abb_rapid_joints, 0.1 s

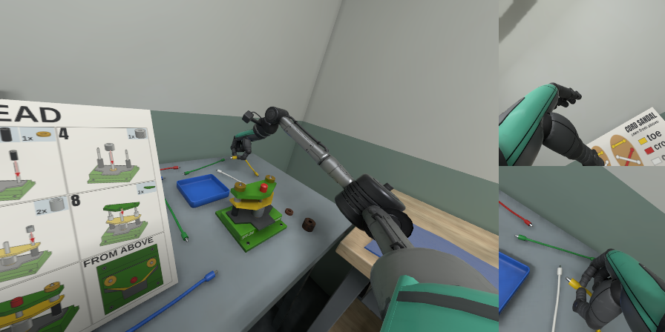R joints 100 62 -60 69 83 -73 5, 668 -432 77, -1 14 -99, 100 2 0, 0, tips 18 37 106, 19 52 108, 7 45 63, -10 42 56, -22 41 51. L joints 148 66 -64 118 67 -84 49, 474 236 454, 76 1 -65, -65 0 -76, 96, tips 15 12 123, 21 -106 124, 4 -106 125, -13 -107 122, -28 -104 102. Torso joints 119. Base. Head -40 12. Camera 211 -60 330, 65 -63 -42, -62 -76 19
T_ROB_R: MoveAbsJ [99.6,62.4,-59.7,69.4,82.9,-73.1,5.3], vmax, fine, tool0;
T_ROB_R: g_MoveTo 0.0;
T_ROB_R: Set_thumb [17.9,37.5,106.4];
T_ROB_R: Set_index [19.1,51.7,108.2];
T_ROB_R: Set_middle [6.7,45.0,62.6];
T_ROB_R: Set_ring [-10.0,42.4,55.9];
T_ROB_R: Set_little [-21.7,41.4,51.0];
T_ROB_L: MoveAbsJ [148.2,65.7,-64.0,117.7,66.9,-84.2,49.0], vmax, fine, tool0;
T_ROB_L: g_MoveTo 96.0;
T_ROB_L: Set_thumb [15.1,12.0,123.1];
T_ROB_L: Set_index [21.1,-105.7,124.2];
T_ROB_L: Set_middle [4.0,-106.2,125.3];
T_ROB_L: Set_ring [-12.5,-106.9,121.5];
T_ROB_L: Set_little [-28.1,-104.4,102.2];
Set_torso [118.8];
Set_base [0.0,0.0,0.0];
Set_head [-40.3,11.7];

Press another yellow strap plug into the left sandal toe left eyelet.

T_ROB_R: MoveAbsJ [106.1,59.7,-59.0,64.6,80.9,-78.8,2.5], vmax, fine, tool0;
T_ROB_R: g_MoveTo 0.4;
T_ROB_R: Set_thumb [19.9,54.9,95.9];
T_ROB_R: Set_index [23.1,34.7,95.7];
T_ROB_R: Set_middle [6.7,44.4,63.3];
T_ROB_R: Set_little [-21.3,41.4,50.9];
T_ROB_L: MoveAbsJ [148.2,65.8,-64.0,117.7,66.9,-84.1,49.0], vmax, fine, tool0;
Set_head [-40.2,11.6];
